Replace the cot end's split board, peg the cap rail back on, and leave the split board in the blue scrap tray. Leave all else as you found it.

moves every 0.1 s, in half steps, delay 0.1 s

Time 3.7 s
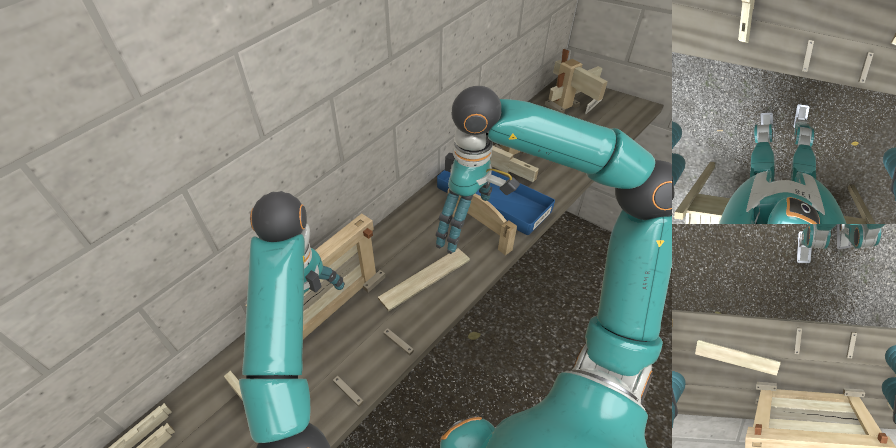C546 R536665406499600500434500425126t500425646i512574647m488574647e601640385 L463668364500600500566500575126t500575645i512426647m488426647e462645298

B541464480
B541464479
B540464479
B538467481
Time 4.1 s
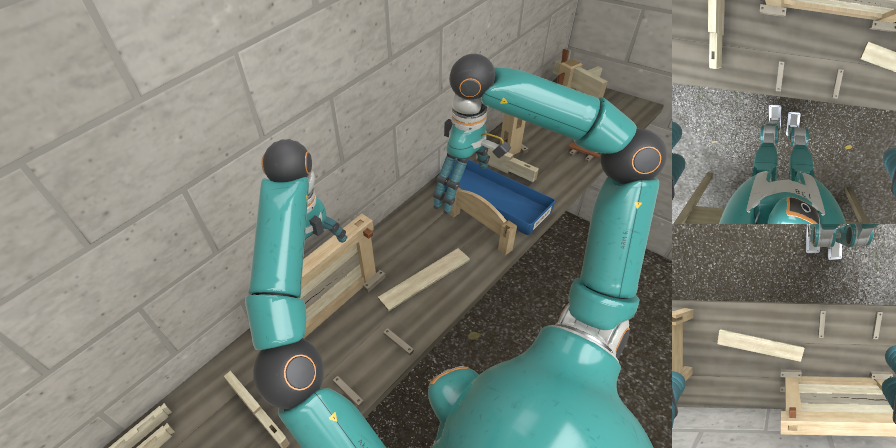C546 R540665430499600500430499429126t500425646i512574647m488574647e603640405 L465668393500600500571500571126t500575645i512426647m488426647e460645327

B535470483
B531474485
R500498496500500500500 B525478487
B518484491
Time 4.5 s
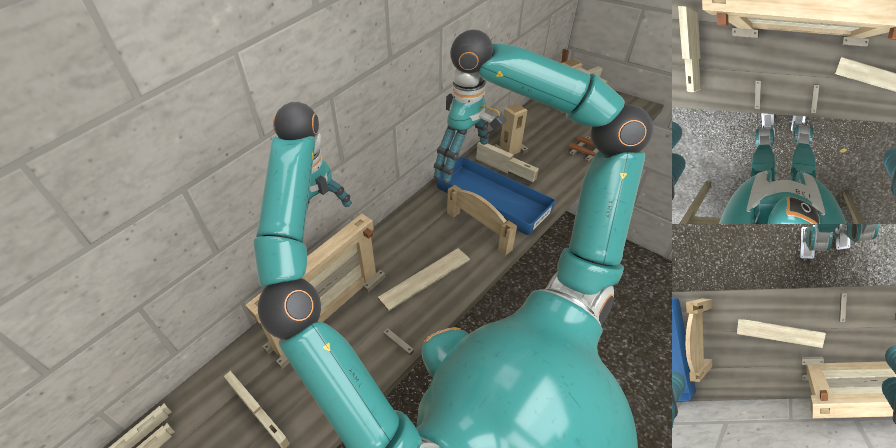C546 R544665449499600500426499432126t500425646i512574647m488574647e606640420 L467668415500600500574500567126t500575645i512426647m488426647e459645349

R501498495 B511491494
hold
hold
hold
